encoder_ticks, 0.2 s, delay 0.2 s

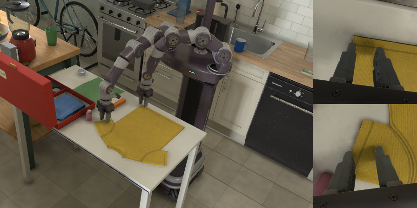R joints 1 85 5 44 0 46 -1, 597 -203 829, -1 0 -100, 0 100 0, 34. L joints -52 58 27 78 0 17 52, 315 -140 832, 0 -1 -100, 0 100 -1, 30. Torso joints 813. Base. Camera 1722 818 2048, -70 -43 -58, -59 80 12
2063,3015,2102,2549,2043,2576,2036,34,1453,2702,2352,2933,2051,2246,2640,30,813,0,0,2048

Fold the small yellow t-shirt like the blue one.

2063,3030,2100,2538,2043,2575,2036,34,1453,2711,2353,2927,2051,2242,2640,30,813,0,0,2048
